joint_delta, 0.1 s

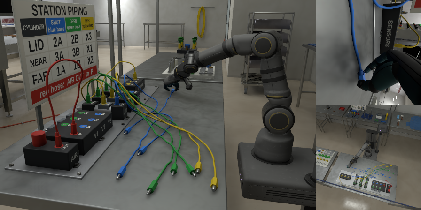R joints 5 7 -20 108 -44 20 -4, 489 -267 10, -4 -69 -72, 100 -1 -5, 11, tips 13 23 104, 13 56 105, 6 37 62. Torso joints 350. Base. Camera 293 1011 357, 19 -93 -31, -98 -20 0

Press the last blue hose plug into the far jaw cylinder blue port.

R499509493507485485518501t500500500i499500500m500500499 B500500500
